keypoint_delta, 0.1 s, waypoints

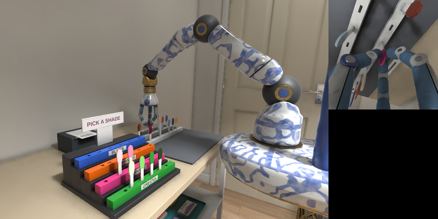R -70 242 950, -1 100 0, -84 -1 54, 10, tips 0 -11 147, 13 7 146, -11 6 147. Base. Camera 325, 0 18 98, 100 -3 0

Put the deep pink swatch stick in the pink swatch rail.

R500500500494500504506500496t500503498i495497499m504498498 B501500500
